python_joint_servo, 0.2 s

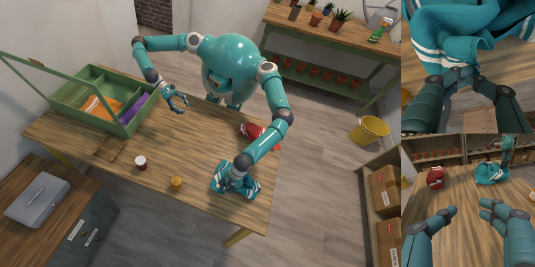R joints 77 76 -52 117 132 -42 38, 445 -54 193, 0 89 -46, 100 -1 -1, 36, tips 0 -27 146, 12 26 147, -12 26 147. L joints 102 60 -81 56 -83 76 98, 669 344 73, 13 -2 -99, 16 99 0, 0, tips 0 3 142, 12 0 143, -12 -6 146. Torso joints 419. Base. Camera 1080 342 1021, -53 -23 -81, -52 85 9
right.servo_j([1.337, 1.331, -0.904, 2.040, 2.303, -0.725, 0.663])
right.gripper.move(0.036)
right.move_thumb(0.000, -0.027, 0.146)
right.move_index(0.012, 0.026, 0.147)
right.move_middle(-0.012, 0.026, 0.147)
left.servo_j([1.774, 1.051, -1.415, 0.972, -1.448, 1.321, 1.713])
left.gripper.move(0.000)
left.move_thumb(0.000, 0.003, 0.142)
left.move_index(0.012, 0.000, 0.143)
left.move_middle(-0.012, -0.006, 0.146)
torso.move(0.419)
base.move(0.000, 0.000, 0.000)

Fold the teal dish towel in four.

left.servo_j([1.777, 1.055, -1.413, 0.973, -1.447, 1.323, 1.711])
left.move_thumb(0.000, -0.010, 0.135)
left.move_index(0.012, 0.007, 0.140)
left.move_middle(-0.012, 0.008, 0.139)
